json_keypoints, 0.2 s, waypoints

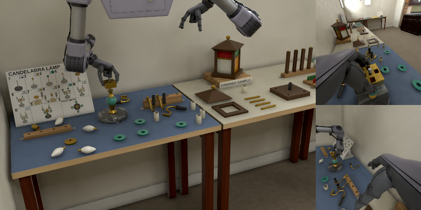R 395 -255 438, -21 25 -95, 66 75 5, 96, tips 15 -12 123, 26 105 124, 5 106 125, -11 40 66, -27 38 60. L 282 186 202, -46 -17 -87, -34 94 0, 52, tips 15 -12 125, 23 -79 125, 5 -79 125, -12 -43 56, -28 -41 51. Base. Camera -1501 -37 831, 92 -1 -40, -3 -100 -5
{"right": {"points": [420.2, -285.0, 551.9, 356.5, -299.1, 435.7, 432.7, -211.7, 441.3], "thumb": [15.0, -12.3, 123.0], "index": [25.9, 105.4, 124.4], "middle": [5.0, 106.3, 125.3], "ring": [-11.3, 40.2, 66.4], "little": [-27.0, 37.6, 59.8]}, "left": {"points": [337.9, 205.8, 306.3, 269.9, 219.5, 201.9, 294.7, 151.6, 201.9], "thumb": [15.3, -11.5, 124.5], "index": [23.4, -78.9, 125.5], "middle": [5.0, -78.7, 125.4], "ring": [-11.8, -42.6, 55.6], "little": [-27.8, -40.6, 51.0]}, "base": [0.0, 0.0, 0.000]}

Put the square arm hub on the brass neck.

{"right": {"points": [420.1, -285.2, 551.9, 356.4, -299.3, 435.6, 432.6, -212.0, 441.2], "thumb": [15.0, -12.0, 123.1], "ring": [-11.2, 40.2, 66.3], "little": [-26.6, 37.6, 60.6]}, "left": {"points": [337.1, 205.5, 289.7, 272.4, 212.7, 184.8, 292.0, 158.3, 185.0], "thumb": [18.0, -39.8, 119.4], "index": [22.4, -65.3, 123.6], "middle": [5.0, -65.4, 122.2], "ring": [-11.6, -41.9, 56.3], "little": [-27.7, -40.7, 51.0]}, "base": [0.0, -0.1, 0.000]}
